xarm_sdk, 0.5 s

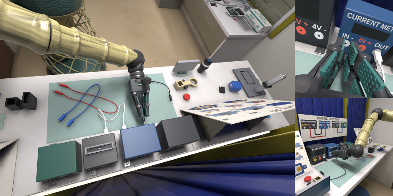R 909 -167 867, 78 -51 -37, -55 -84 -1, 10. Base. Camera 980 -389 1426, -17 45 -88, 73 65 20
arm.set_servo_cartesian([908.5, -167.1, 866.6, -179.0, -68.5, -34.2])
arm.set_gripper_position(79)
base.move(0.0, 0.0, 0.0)

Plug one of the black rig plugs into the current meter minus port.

arm.set_servo_cartesian([914.7, -174.3, 867.4, -179.2, -68.5, -34.1])
arm.set_gripper_position(0)
